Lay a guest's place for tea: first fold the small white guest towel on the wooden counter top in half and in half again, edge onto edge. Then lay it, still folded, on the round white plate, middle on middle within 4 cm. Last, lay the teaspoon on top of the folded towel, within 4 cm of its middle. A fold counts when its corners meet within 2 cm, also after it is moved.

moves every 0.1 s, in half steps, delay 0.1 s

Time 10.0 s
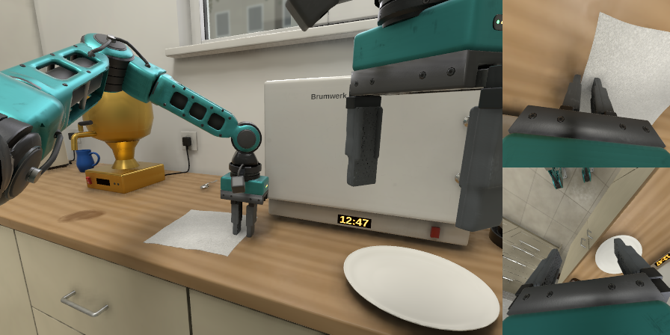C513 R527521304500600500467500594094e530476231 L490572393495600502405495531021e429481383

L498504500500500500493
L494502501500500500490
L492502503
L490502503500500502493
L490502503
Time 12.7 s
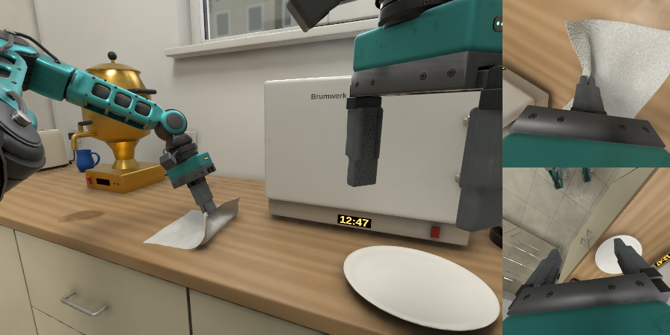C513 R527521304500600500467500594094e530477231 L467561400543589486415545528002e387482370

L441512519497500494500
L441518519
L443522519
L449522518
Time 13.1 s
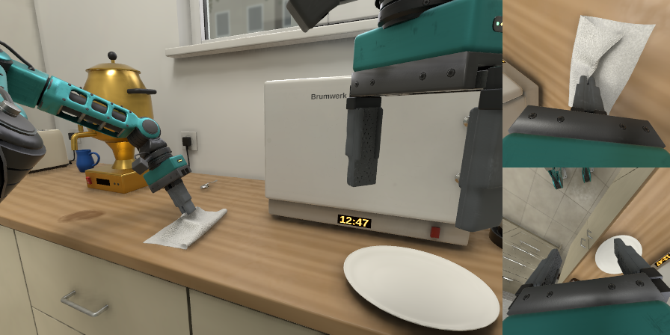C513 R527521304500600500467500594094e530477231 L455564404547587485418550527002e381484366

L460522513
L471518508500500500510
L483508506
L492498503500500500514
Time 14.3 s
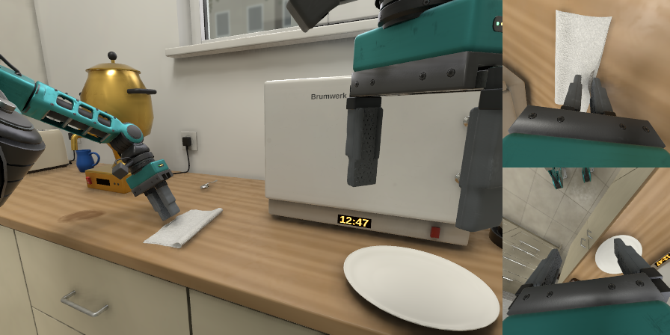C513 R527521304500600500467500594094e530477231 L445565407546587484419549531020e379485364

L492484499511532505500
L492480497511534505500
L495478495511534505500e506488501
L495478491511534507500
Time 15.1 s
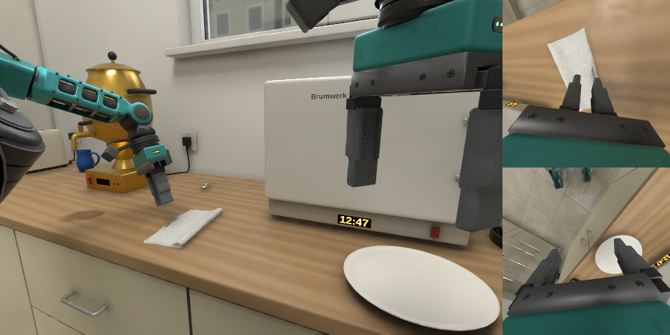C513 R527521304500600500467500594094e530476231 L443556403528594480442533575023e380481363

L503480478511534505500
L503482478511534505503
L503484476511532505500
L505484476511532505500
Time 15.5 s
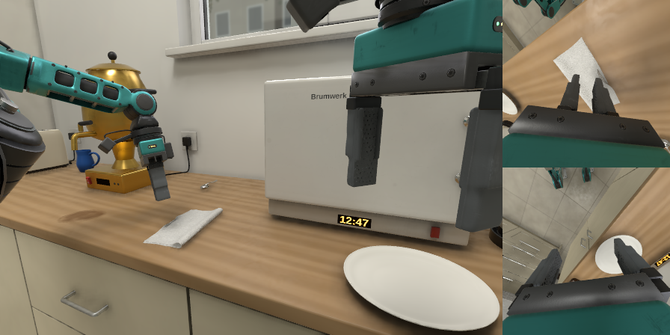C513 R527521304500600500467500594094e530476231 L444552398519597483462523590026e379479361

L505484476511534505500
L505486476511534505504
L505486478511532505500
L504488480511532505500
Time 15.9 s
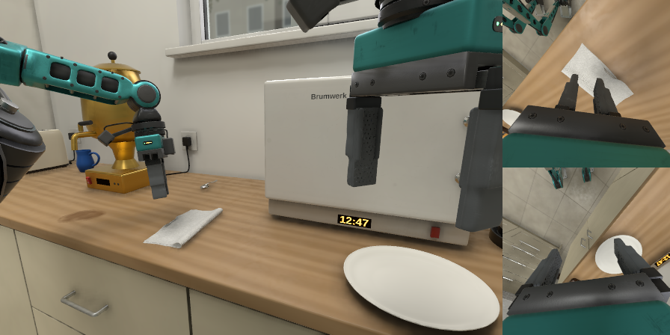C513 R527521304500600500467500594094e530476231 L445549393511599488486513598030e379478360

L504490482511534505500
L504490484511534505504
L504492486511532505500
L503492490511532505500
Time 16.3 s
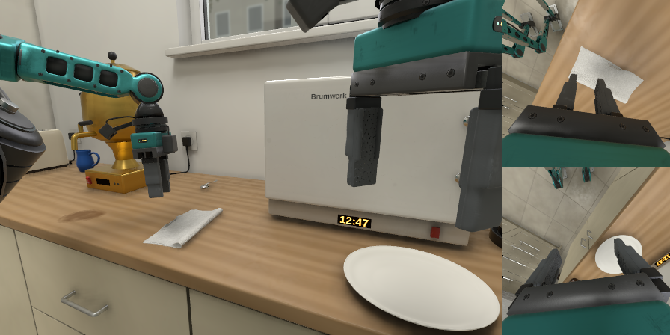C513 R527521304500600500467500594094e530476231 L446547390505600495511504599034e379477359

L501494492511534505500
L501496494509532505500
L500498496505518505500
L502500500502506502503
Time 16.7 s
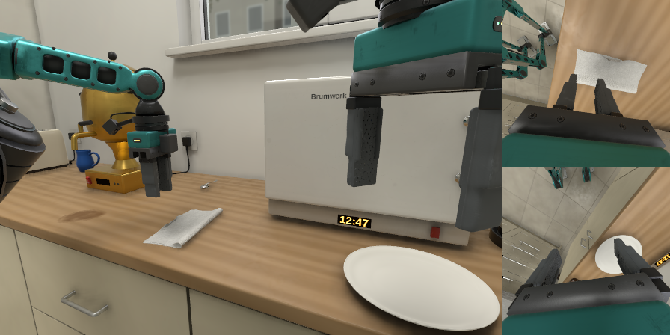C513 R527521304500600500467500594094e530476231 L446545389500600501531499595034e379477360

L500500500
hold
L500500500
hold
hold
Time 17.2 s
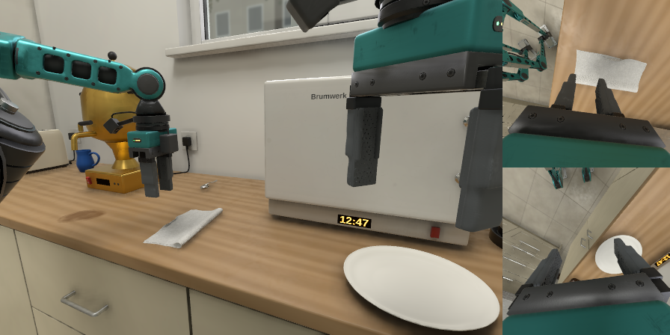C513 R527521304500600500467500594094e530476231 L446545389500600501532499595037e379477360

hold
L502520496
L505542493
L507564489
L507576489
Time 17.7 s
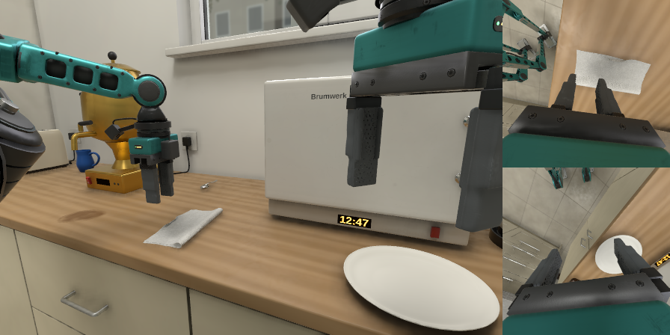C513 R527521304500600500467500594094e530476231 L447552388500600501532499595037e381478362

L507576491500500498500
L505568493
L503550494
L500534498
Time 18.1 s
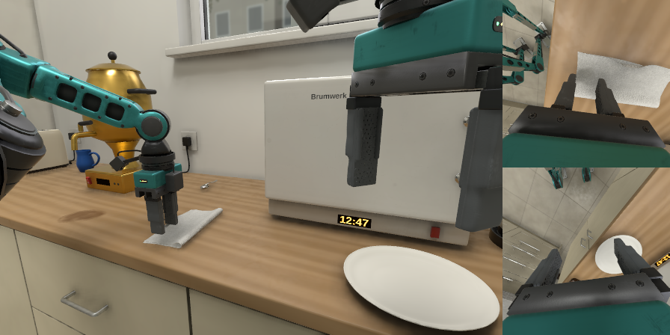C513 R527521304500600500467500594094e530476231 L448568386501600501532499595037e384481367

L500524500
L502516502500500500490
L501508506
L503506510502500500490
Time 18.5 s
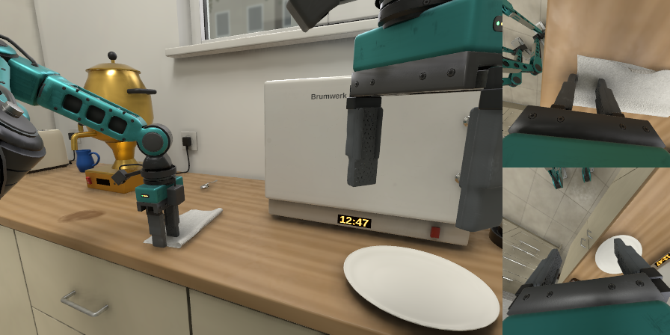C513 R527521303500600500467500594094e530476231 L448572386501600501532498595033e385482368

L504506515502500500490
L504506515502500500490
L504506515500500500490
L504506515500500498491
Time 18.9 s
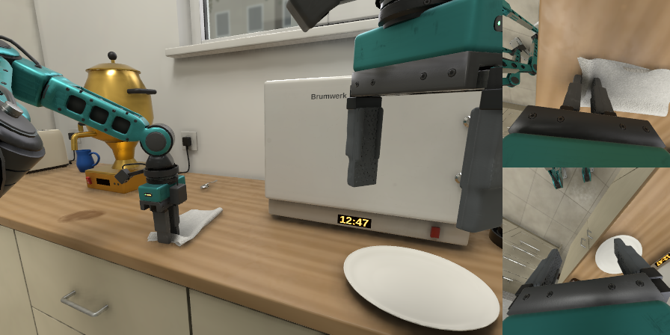C513 R527521303500600500467500594094e530476231 L449572388501600502532498595016e386483370

L503506510502500498492
hold
hold
hold
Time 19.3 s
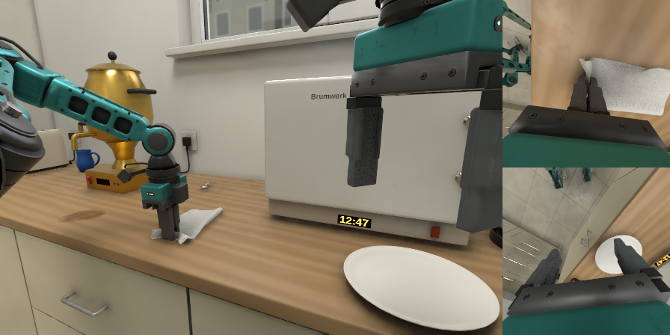C513 R527521303500600500467500594094e530476231 L450572390501600503532497595008e386483370

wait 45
L500504502498500502500
L501492504496500501500
L503476508494500501500
L504462515492500503500
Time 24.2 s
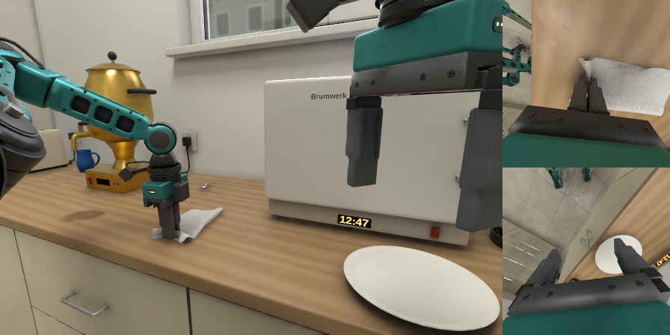C513 R527521304500600500467500594094e530476231 L450569391500600500532500595008e386483370

L506458519492500503500
L504474513
hold
hold
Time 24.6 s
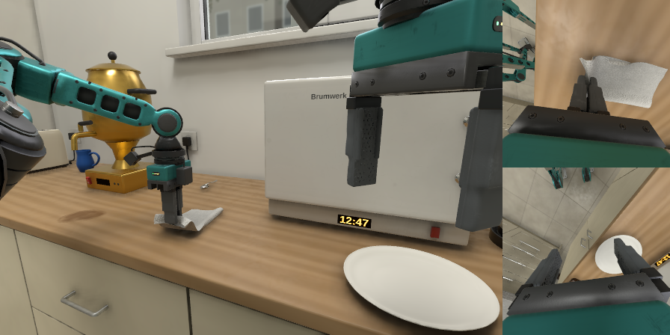C513 R527521304500600500467500594094e530476231 L451564393499600496532504595008e387483370

hold
L507482521496500501500
L515464544489500505500
L519466557479500507500
L522478563470500510500
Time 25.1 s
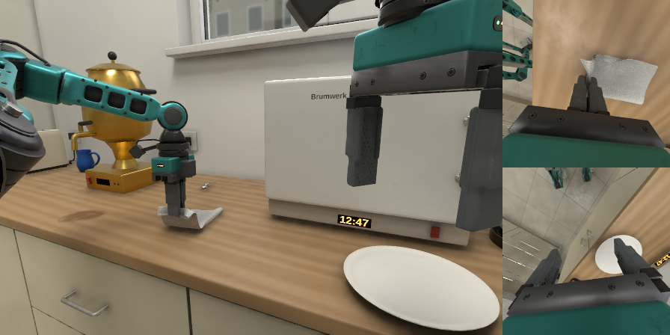C513 R527521304500600500467500594094e530476231 L453559400497599490531510594008e391488375

L524494565468500512500
L522510563470500510500
L519526555483500506500
L516536548
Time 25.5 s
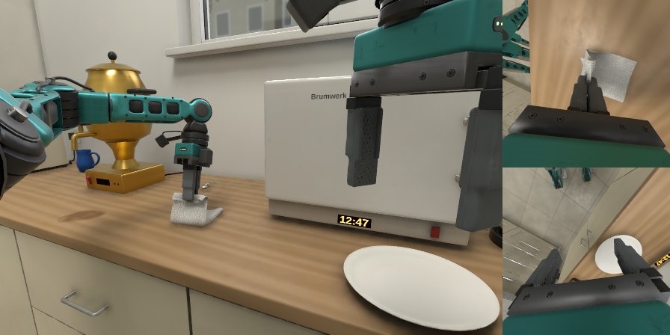C513 R527521304500600500467500594094e530476231 L458558413490594468530533589008e406507386

L513538540
L510538530502500500500
L506534519
L503526510502500500514
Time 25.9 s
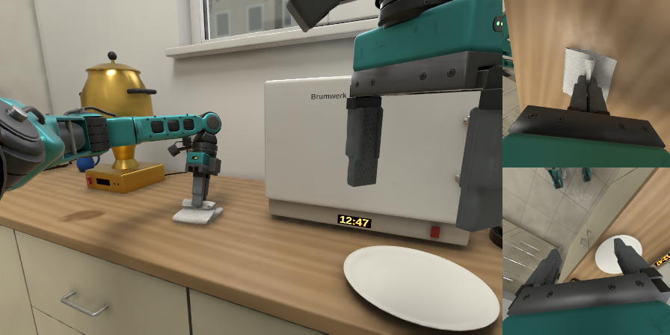C513 R527521304500600500467500594094e530476231 L460566421490594467530535589008e413515388

L499514506
hold
hold
L502500500502500500500
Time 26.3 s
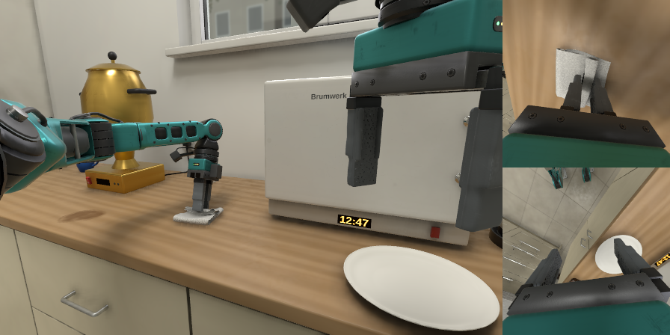C513 R527521304500600500467500594094e530476231 L460569422490594468530534589022e414516388

L503502504513500496500
L505502511525500491500
L507502523530500490500
L514502536530500490500
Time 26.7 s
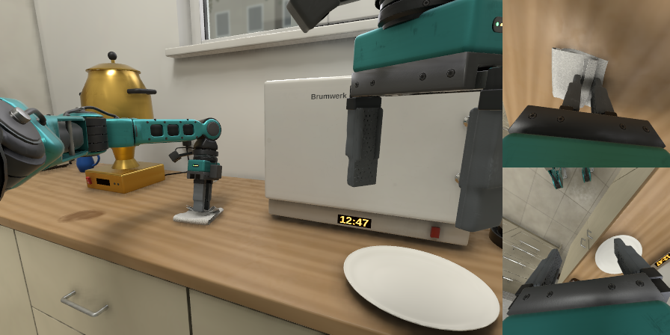C513 R527521304500600500467500594094e530476231 L461569424493598480531521593022e408510387

L514504546528500489500
L515498544525500491500
L508480529
L503462508506500499506
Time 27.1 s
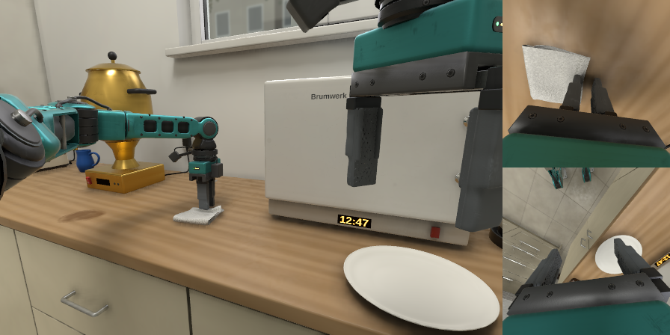C513 R527521304500600500467500594094e530476231 L464569433500600499532501595022e407508386

L496448485
L488438464500500500515
L484444448
L482460437500500500524
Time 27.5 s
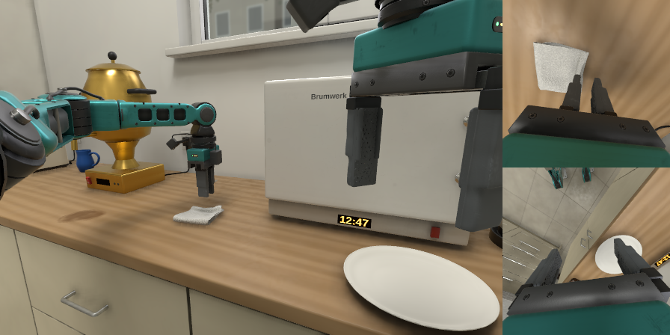C513 R527521304500600500467500594094e530476231 L462557428500600501532499595022e402499383

L483474443
L485484458498500500500
L493494477
hold
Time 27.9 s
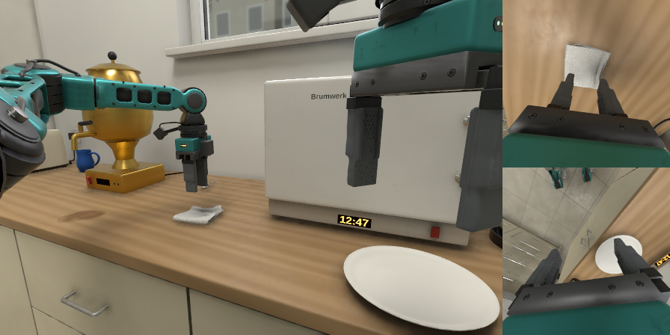C513 R527521304500600500467500594094e530476231 L459552417500600501532499595046e396491379

L500500500
hold
L500504500
L504526502
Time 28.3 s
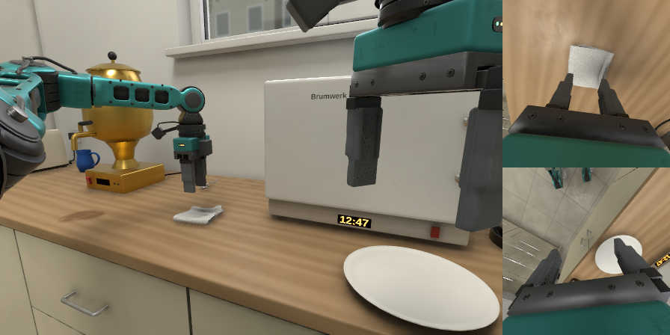C513 R527521304500600500467500594094e530476231 L459552417500600500532500595046e396491379

L505550505
L505568505
L504570502
L504554500
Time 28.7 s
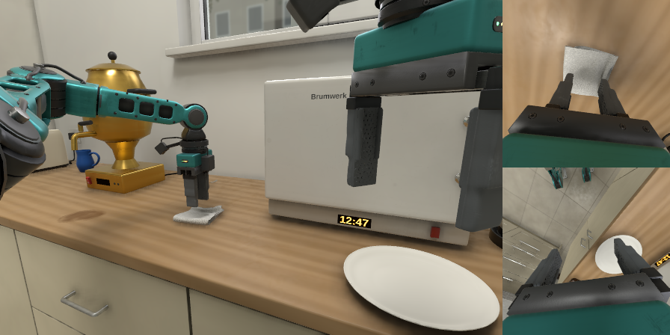C513 R527521304500600500467500594094e530476231 L460565418500600500532500595046e398494381

L502534500
L500522500
L500518500
L500512500
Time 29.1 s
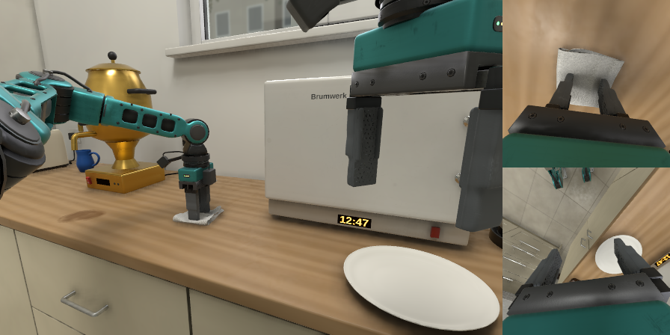C513 R527521304500600500467500594094e530476231 L460571418500600500532500595046e399496382

hold
L500506500498500500490
L500506500498500500490
L500506498500500500490
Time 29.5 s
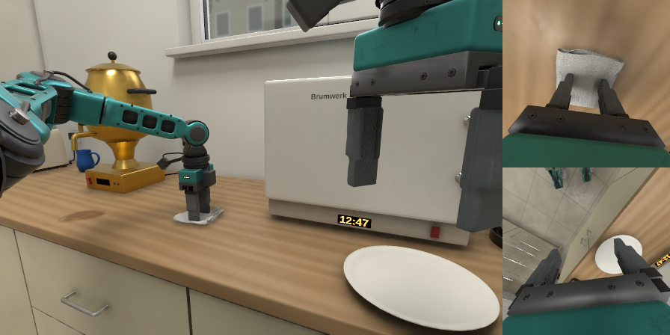C513 R527521303500600500467500594094e530476231 L460571418501600500532500595043e399496382

L500506498500500502490
L500506498498500502490
L500506500498500500490
L498506500498500500490
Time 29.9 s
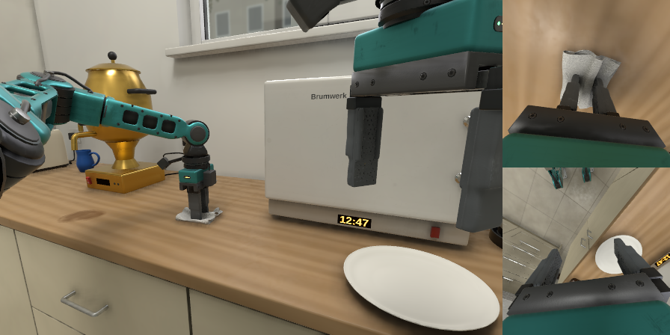C513 R527521304500600500467500594094e530476231 L460571418500600500531500595024e399496382

L498506498500502500490
L500506498500502502491
L500506498498500502493
hold
